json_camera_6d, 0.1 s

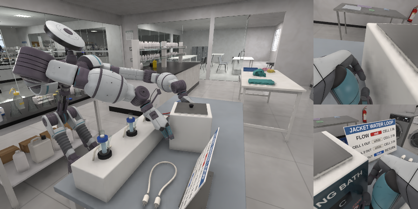R 66 157 834, 46 74 50, 29 40 -87, 10, tips 23 36 133, 26 80 135, 8 54 93. L 199 108 1014, -26 94 -23, -96 -22 16, 10, tips 24 -37 133, 26 -80 135, 8 -55 93. Base. Camera 1360, -2 -94 -33
{"right": {"position": [0.066, 0.157, 0.834], "rotation": [0.838, -0.544, 0.033, 0.295, 0.401, -0.867], "gripper": 0.010, "thumb": [0.023, 0.036, 0.133], "index": [0.026, 0.080, 0.135], "middle": [0.008, 0.054, 0.093]}, "left": {"position": [0.199, 0.108, 1.014], "rotation": [-0.102, -0.261, -0.960, -0.961, -0.225, 0.163], "gripper": 0.010, "thumb": [0.024, -0.037, 0.133], "index": [0.026, -0.080, 0.135], "middle": [0.008, -0.055, 0.093]}, "base": [0.000, 0.000, 0.000]}

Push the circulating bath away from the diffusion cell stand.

{"right": {"position": [0.077, 0.161, 0.840], "rotation": [0.839, -0.543, 0.032, 0.293, 0.402, -0.868], "gripper": 0.009, "thumb": [0.025, 0.037, 0.133], "index": [0.026, 0.080, 0.135], "middle": [0.008, 0.054, 0.093]}, "left": {"position": [0.199, 0.115, 1.003], "rotation": [-0.102, -0.260, -0.960, -0.961, -0.224, 0.163], "gripper": 0.010, "thumb": [0.024, -0.037, 0.133], "index": [0.026, -0.079, 0.135], "middle": [0.008, -0.055, 0.093]}, "base": [0.000, 0.000, 0.000]}
